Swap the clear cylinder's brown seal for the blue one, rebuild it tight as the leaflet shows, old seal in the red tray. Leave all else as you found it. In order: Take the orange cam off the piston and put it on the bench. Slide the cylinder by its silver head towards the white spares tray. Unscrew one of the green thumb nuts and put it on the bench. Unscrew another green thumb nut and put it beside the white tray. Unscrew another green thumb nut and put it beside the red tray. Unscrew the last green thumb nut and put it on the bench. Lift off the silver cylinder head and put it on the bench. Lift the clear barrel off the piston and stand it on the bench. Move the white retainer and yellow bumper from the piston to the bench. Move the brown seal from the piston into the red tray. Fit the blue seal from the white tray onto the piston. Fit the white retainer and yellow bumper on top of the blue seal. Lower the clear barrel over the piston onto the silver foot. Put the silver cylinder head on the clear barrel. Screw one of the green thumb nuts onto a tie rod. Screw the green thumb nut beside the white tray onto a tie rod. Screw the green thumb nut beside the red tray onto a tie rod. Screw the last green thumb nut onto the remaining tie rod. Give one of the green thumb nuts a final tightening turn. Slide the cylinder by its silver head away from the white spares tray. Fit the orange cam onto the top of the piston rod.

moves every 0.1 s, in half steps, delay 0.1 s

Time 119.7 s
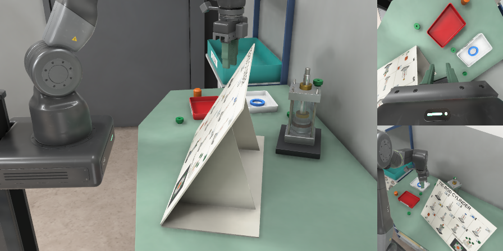C526 R531590527500600501564500577028e457478507

R608466438498588500500
R606470436498588500500
R604476434500586498500
R605482432500580498500
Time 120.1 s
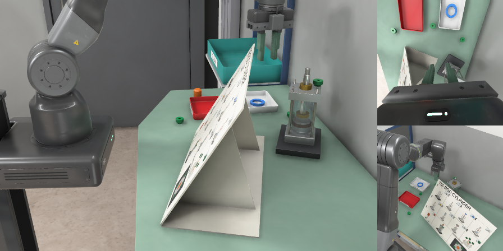C526 R555582514499600500598501521028e471485504

R599488431498564498500
R588496438498546500500
R562504455500526498500
R537510472500510498500
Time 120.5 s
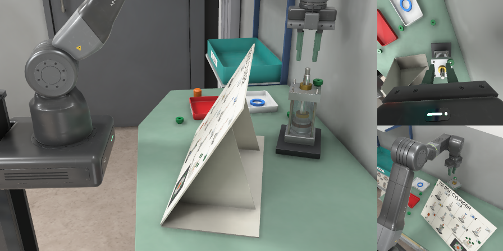C526 R577579500499600500596501472028e487495500

R516504488
hold
hold
R496500500
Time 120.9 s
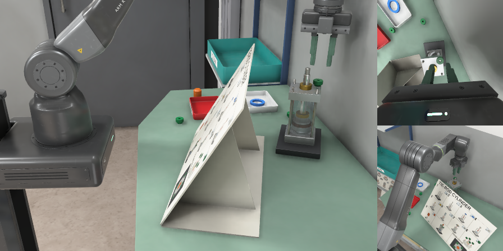C526 R582581496500600500595500468028e492499498

R498502498
R498512498
R498526500
R496542500
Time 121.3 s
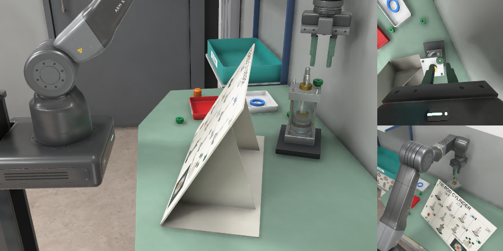C526 R582582496500600500595500468028e492499498

R498550500
R498544500
R498530500
R496516500
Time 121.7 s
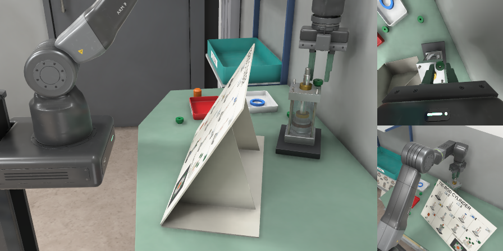C526 R582592496500600500595500468028e494502499

hold
hold
R498498500500500500472
hold
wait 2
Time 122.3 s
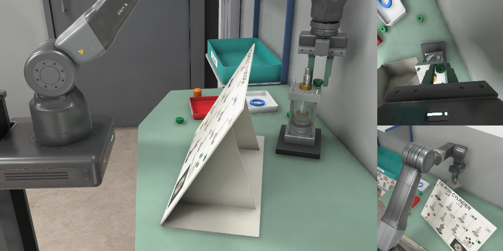C526 R582594496500600500595500468028e495502499

hold
hold
hold
hold
R498498500500450500500
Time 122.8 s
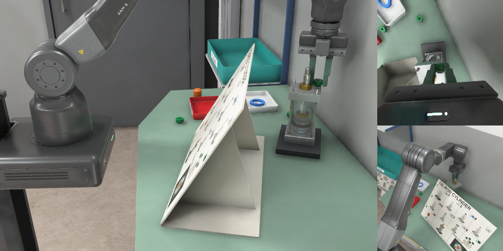C526 R582594496500600500595500468022e495502499

R498498500500400500500
R498498500500382500500
R498498500500382500500
R498498500500380500500
